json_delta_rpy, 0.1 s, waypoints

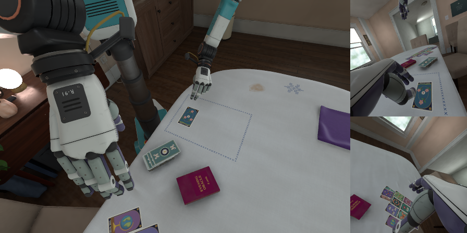R 633 14 414, 0 0 -100, 100 0 0, 93, tips 15 -10 122, 21 103 119, 4 105 123, -13 105 119, -28 101 98. L 268 268 98, 26 -44 -86, -90 20 -38, 15, tips 15 -33 121, 24 -62 123, 6 -62 122, -9 -32 78, -18 -33 70. Camera 773 94 659, -60 8 -80, 27 96 -10

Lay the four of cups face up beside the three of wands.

{"right": {"position": {"x": -0.4, "y": -0.1, "z": -0.5}}, "left": {"position": {"x": 21.4, "y": -13.9, "z": 16.4}, "rotation": {"roll": -3.8, "pitch": 8.5, "yaw": 9.0}, "thumb": {"thumb_x": 0.2, "thumb_y": -0.1, "thumb_z": 0.0}, "index": {"index_x": 0.0, "index_y": -0.1, "index_z": 0.0}, "middle": {"middle_x": 0.0, "middle_y": -0.9, "middle_z": -0.1}, "ring": {"ring_x": -0.1, "ring_y": 1.1, "ring_z": -2.1}, "little": {"little_x": 0.2, "little_y": -0.2, "little_z": 0.6}}}
